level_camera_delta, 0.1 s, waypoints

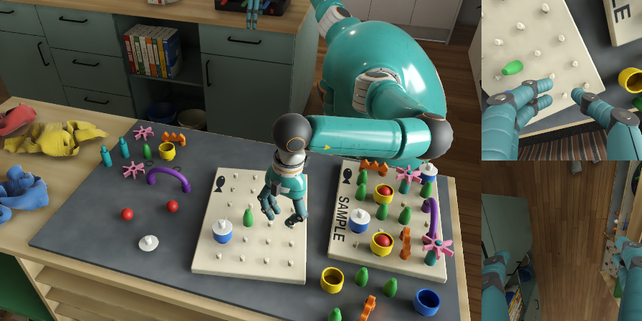R 50 604 1562, 0 100 -1, -27 -1 -96, 126, tips 0 -75 146, 12 74 147, -12 74 147. L 79 673 597, -3 100 4, 76 4 -65, 22, tips 0 20 145, 12 -19 147, -12 -19 147. Base. Camera 1661, -1 65 76, 100 2 0

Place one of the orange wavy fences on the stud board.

R499500499500499500500 L570510430501497501501t500501500i500500500m500500500 B500500500
